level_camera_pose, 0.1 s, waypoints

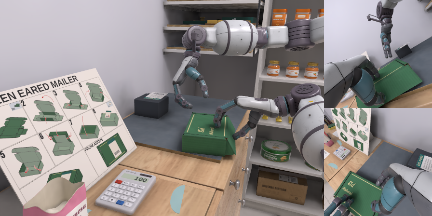R 131 287 980, 48 72 -51, -83 56 1, 51, tips 21 22 153, 30 94 154, 6 94 154. L 227 351 850, -54 83 12, 81 56 -20, 52, tips 21 -22 154, 30 -94 155, 6 -95 155. Base. Camera 422, 0 31 95, 100 -1 0
R533572495548572449417556501051t500500500i500500500m500500500 L557588463446583512581556480052t500500500i500500500m500500500 B500500500

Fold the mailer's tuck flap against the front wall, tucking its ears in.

R529572493544577453410542485051t500501500m500499501 L556590463445582513580557480050t502500500i500501500m500507498 B501500500
